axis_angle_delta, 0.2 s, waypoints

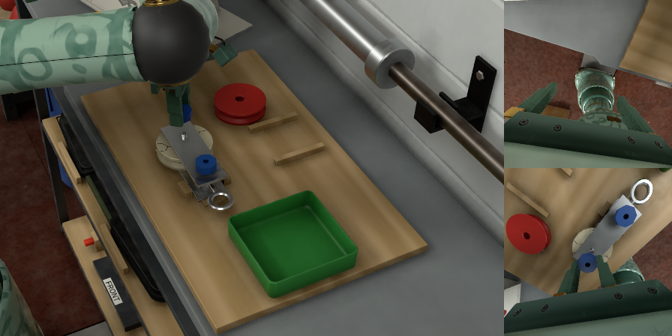R 446 -184 98, 3 2 -100, -67 -74 -3, 31. L 315 145 202, 0 0 -100, 0 -100 0, 110. Camera 14 -1127 909, 38 64 -67, 86 -50 2

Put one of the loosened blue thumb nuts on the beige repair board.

right position: 0.1 3.8 0.1; rotation: 0.04 0.02 -1.00 23.0; gripper: 0.0
left position: 0.0 0.0 0.0
